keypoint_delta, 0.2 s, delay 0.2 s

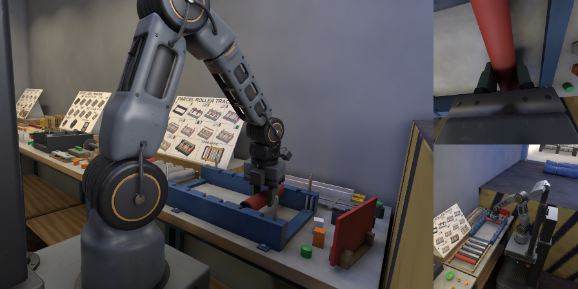R 142 247 649, 10 98 14, 80 0 -60, 37. Base. Camera 299, 1 17 99, 100 -6 0

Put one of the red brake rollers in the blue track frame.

R500501501488501507512500489 B500500500
